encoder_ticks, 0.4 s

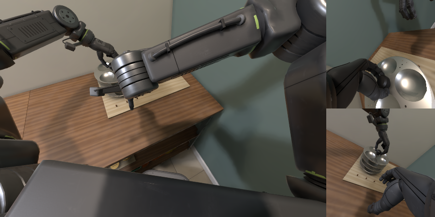R joints 115 2 -98 117 70 -70 108, 360 154 183, -6 17 -98, 95 32 0, 64, tips 12 1 105, 18 77 105, 3 77 105, -11 78 102, -23 77 91. L joints 105 58 -109 75 132 -68 -64, 561 312 154, 0 0 -100, -30 95 0, 30, tips 12 -18 104, 19 -61 106, 4 -60 105, -9 -35 47, -18 -35 42. Torso joints 664. Base. Camera 124 11 501, 55 7 -83, 13 -99 0
3360,2073,933,3380,2845,1256,3280,64,12,1,105,18,77,105,3,77,105,-11,78,102,-23,77,91,3247,2706,813,2900,3548,1270,1316,30,12,-18,104,19,-61,106,4,-60,105,-9,-35,47,-18,-35,42,664,0,0,2048

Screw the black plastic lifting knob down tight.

3359,2074,932,3380,2844,1257,3280,65,12,1,105,18,77,105,3,78,105,-10,78,102,-23,79,90,3417,2790,640,3182,3126,1525,2166,37,12,-14,104,20,-64,105,5,-64,105,-9,-34,51,-18,-33,47,664,0,0,2048
